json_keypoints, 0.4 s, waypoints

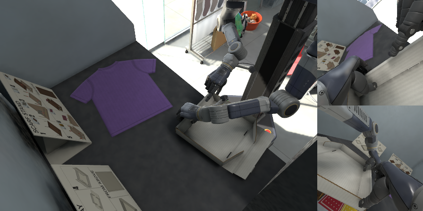R 366 -31 838, 47 7 -88, 87 14 47, 69, tips 15 -10 122, 15 104 124, 6 43 74, -10 40 66, -21 39 60. L 514 -37 794, 2 -13 -99, -15 98 -14, 25, tips 15 -21 125, 21 -61 126, 4 -63 126, -12 -63 122, -27 -65 109. Base. Camera 970 356 1738, -34 -47 -82, -77 64 -4
{"right": {"points": [310.0, -40.4, 943.4, 327.0, -37.5, 816.6, 404.5, -25.4, 858.5], "thumb": [15.3, -10.3, 122.5], "index": [15.4, 104.1, 124.3], "middle": [6.0, 43.1, 73.9], "ring": [-10.0, 40.1, 66.4], "little": [-21.4, 38.9, 59.6]}, "left": {"points": [511.6, -21.4, 912.4, 511.0, -15.2, 790.4, 517.9, -59.7, 796.6], "thumb": [15.1, -21.3, 124.6], "index": [20.8, -60.6, 126.0], "middle": [4.0, -62.8, 125.6], "ring": [-12.3, -63.4, 121.5], "little": [-27.1, -64.7, 109.2]}, "base": [0.0, 0.0, 0.000]}

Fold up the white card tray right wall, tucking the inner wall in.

{"right": {"points": [310.3, -40.6, 943.2, 329.1, -37.6, 817.1, 404.0, -25.9, 858.0], "thumb": [16.3, -7.6, 123.5], "index": [15.6, 105.2, 123.8], "middle": [6.1, 42.8, 73.1], "ring": [-10.1, 40.1, 65.7], "little": [-21.5, 39.2, 59.4]}, "left": {"points": [511.9, -21.6, 906.9, 511.6, -20.2, 785.5, 517.2, -55.9, 790.6], "thumb": [15.2, -26.4, 124.1], "index": [20.9, -54.7, 124.8], "middle": [4.0, -56.2, 125.3], "ring": [-12.3, -54.0, 121.6], "little": [-27.2, -55.2, 109.3]}, "base": [0.5, -0.1, 0.000]}
